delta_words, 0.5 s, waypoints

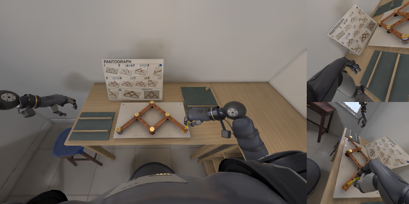R 192 521 242, -12 99 1, -93 -11 36, 0, tips 15 38 125, 16 57 125, 7 44 67, -10 42 59, -21 40 54. L -475 489 311, 0 100 0, -56 0 -83, 41, tips 15 -19 124, 24 -75 125, 6 -75 125, -10 -40 65, -21 -39 59. Base. Head -9 53. Camera 640, 0 80 61, 100 0 0

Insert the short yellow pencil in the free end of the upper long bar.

R down 4 tipaway 0t501504499i500496499m500500500r500500500l500500500 L right 0 open 1t500500500i500500500m500500500r500500500l500499499 B500500500
